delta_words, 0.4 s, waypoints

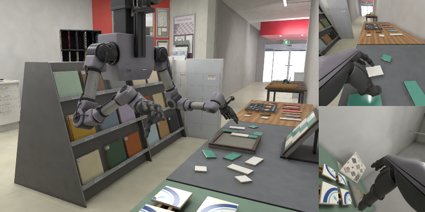R -21 242 916, 4 61 -79, 45 -72 -53, 96, tips 15 -12 123, 26 105 124, 5 106 125, -16 106 122, -40 102 103. L 509 398 1661, 56 81 -18, -25 -4 -97, 40, tips 15 -9 124, 24 -84 126, 5 -44 74, -11 -40 66, -27 -38 60. Base. Camera 467, 0 18 98, 100 -1 0

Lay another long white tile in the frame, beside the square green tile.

R right 0 tipaway 0 L left 7 down 13 away 53 tipnear 2 ccw 2 tipleft 1 open 1t500500500i500500500m500500500r500500500l500500500 B500500500
